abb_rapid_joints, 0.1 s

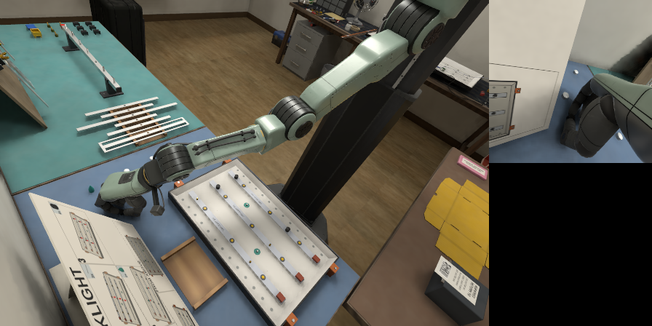R joints 18 46 40 -26 -54 43, 804 -292 799, 3 -4 -100, 62 -78 5, 2, tips 22 40 129, 24 70 131, 8 52 89, -13 48 79. Torso joints 623. Base. Camera 975 104 1469, -63 -32 -70, -63 74 23
MoveAbsJ [17.7,46.3,39.6,-26.1,-54.4,43.3], vmax, fine, tool0;
g_MoveTo 1.7;
Set_thumb [22.3,40.4,128.9];
Set_index [24.4,70.2,131.1];
Set_middle [8.2,52.3,89.5];
Set_ring [-13.3,48.4,79.3];
Set_torso [622.5];
Set_base [0.0,0.0,0.0];

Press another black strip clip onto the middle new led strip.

g_MoveTo 1.3;
Set_thumb [22.3,39.4,127.9];
Set_index [24.4,69.2,130.1];
Set_middle [8.2,52.3,89.6];
Set_ring [-13.3,48.4,79.4];
Set_base [-0.2,0.0,0.0];
